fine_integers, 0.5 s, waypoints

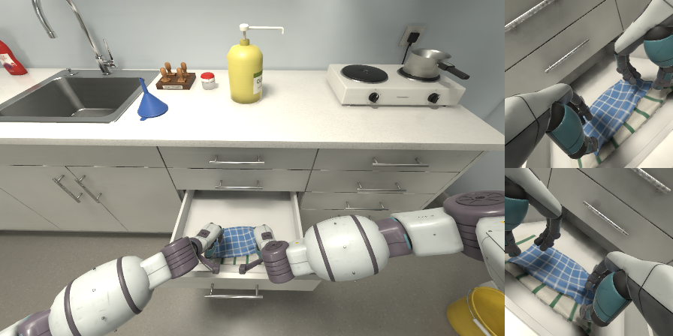R 547 -34 544, 4 1 -100, 99 12 4, 35, tips 21 30 153, 30 86 155, 6 86 154. L 552 145 549, 4 -2 -100, -97 22 -4, 37, tips 21 -29 153, 30 -87 154, 6 -86 154. Base. Head 0 46. Camera 237 0 1316, 69 0 -72, 0 -100 0
54734,-3372,54448,20660,23348,469,3542,2141,3015,15290,2969,8590,15504,598,8604,15444,55159,14474,54901,-19474,24462,-604,3678,2131,-2939,15303,2980,-8692,15431,627,-8622,15390,0,0,0,10,8028

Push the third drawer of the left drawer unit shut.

56483,-5893,64380,20460,23343,693,3642,2127,2988,15288,2966,8603,15502,601,8632,15453,52726,16070,64117,-18965,24033,-1883,2758,2126,-3458,15310,2965,-8248,15427,627,-8224,15389,5,-1,-1,33,8021
